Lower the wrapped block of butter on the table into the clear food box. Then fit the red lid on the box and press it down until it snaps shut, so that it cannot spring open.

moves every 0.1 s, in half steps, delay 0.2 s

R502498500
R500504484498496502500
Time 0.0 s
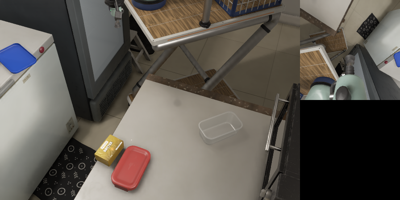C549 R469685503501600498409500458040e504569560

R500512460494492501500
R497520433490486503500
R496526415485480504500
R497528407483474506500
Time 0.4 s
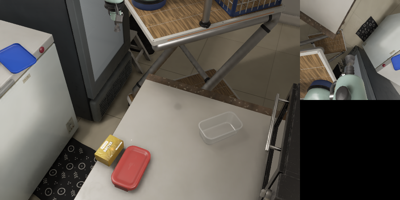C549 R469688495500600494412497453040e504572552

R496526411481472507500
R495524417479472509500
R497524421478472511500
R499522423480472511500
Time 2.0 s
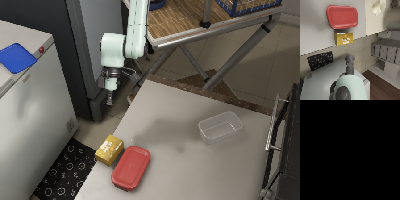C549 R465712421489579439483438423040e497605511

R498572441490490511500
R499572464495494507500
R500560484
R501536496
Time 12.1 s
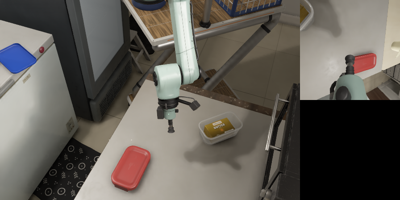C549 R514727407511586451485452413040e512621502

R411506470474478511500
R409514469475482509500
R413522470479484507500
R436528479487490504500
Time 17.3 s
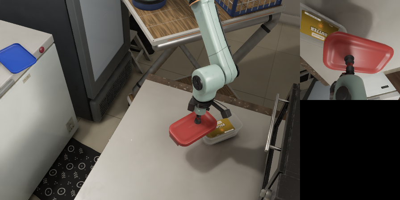C549 R547727422495600492453491412000e535628505

R590508537502514500500
R567518527502510500500
R542524518
R521516509
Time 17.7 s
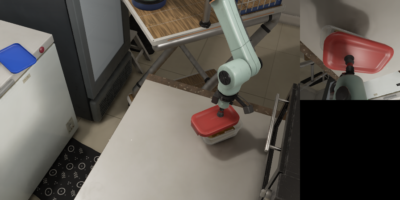C549 R567729430494600495442492419000e546631509

hold
hold
hold
hold
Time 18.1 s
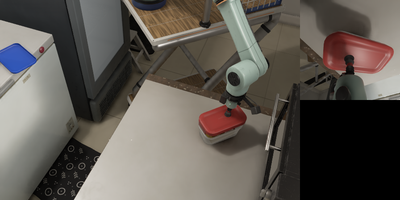C549 R571732432494600495441493419000e548633509

hold
R498500500
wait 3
R500512502496502501500
R500524502492502503500e521512507
R500524502e519514507
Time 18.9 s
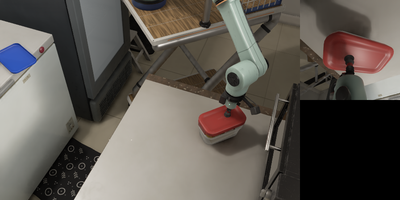C549 R571733431494600495441492420000e548633509

R502518502e510514501
R502514500
R500512500
R500514500
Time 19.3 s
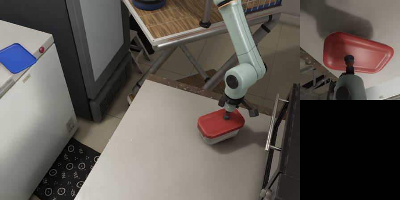C549 R571738432493599492441489420000e551636510

R500514502
R500518502
R500522502e510518499
R500528502e512524500
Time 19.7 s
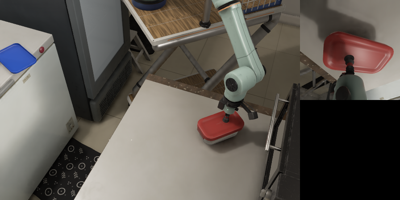C549 R571741431493599492441489420000e551638509

R500530502e510526499
R500526502e508522499
R500520502
R500510502
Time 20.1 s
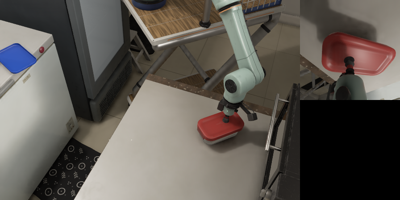C549 R571743431493599491441489420000e553640510

R500500502
R500490502
R502482502
R502482500
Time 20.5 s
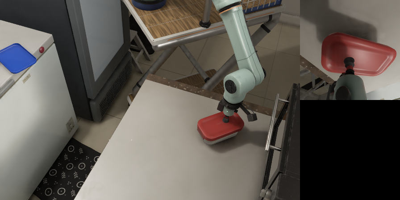C549 R571743431493599492441489420000e553640510

hold
hold
hold
R500500502
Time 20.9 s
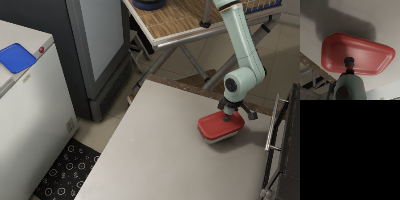C549 R571741431493599492441490420000e553639510

R500506502
R502506502
R502502502500500500530
R500500502
hold
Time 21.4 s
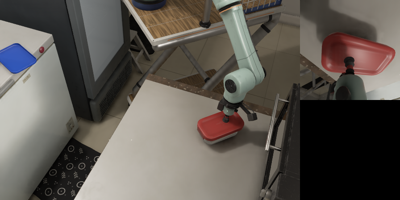C549 R571742432493599492441489420000e553640510

hold
hold
R500500502
R500496502
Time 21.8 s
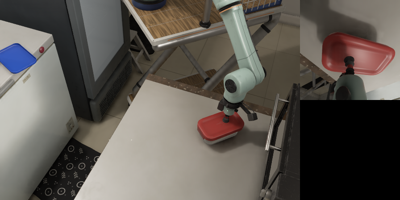C549 R571742431493599492441489420040e553639510

R500482502
R500466502498500500500
R502454502487500492500
R502450502478498487500
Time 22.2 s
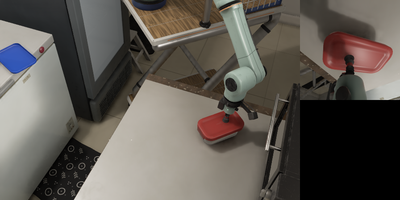C549 R571738431493599491441489420040e553637511

R500454502474498484500e507440533
R500460502472498482500e507448533
R500462502470498482500e498450528
R500462502470498484500e493452523
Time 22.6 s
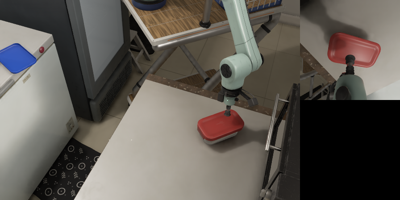C549 R571729431506596473440481422040e554623517

R502464502472498484500e491458521
R500464502472498484500e488462516
R500460502472498484500e484464514
R500460502474498484500
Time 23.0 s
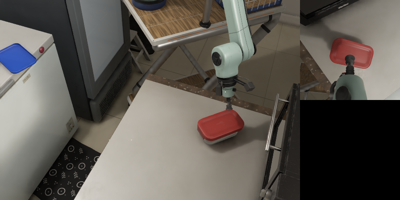C549 R571721431518586453438472426040e552614522

R500464502478498487500
R502468502483500490500
R500480502
hold
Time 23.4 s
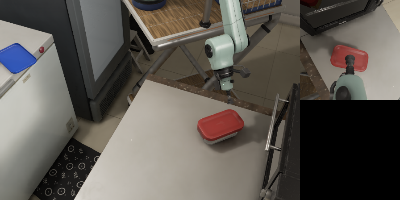C549 R571713431527575439436467431040e547607524

hold
hold
hold
R501498504
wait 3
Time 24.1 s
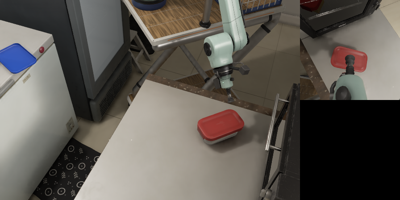C549 R571713432527574439435467431040e547607524

hold
hold
hold
hold
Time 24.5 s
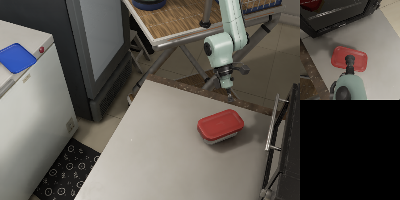C549 R571713432527574439435467431040e547607524

hold
hold
hold
hold
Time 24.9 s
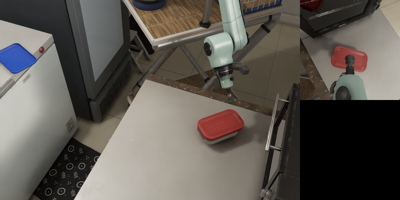C549 R571713432527574439435467431040e547607524

done
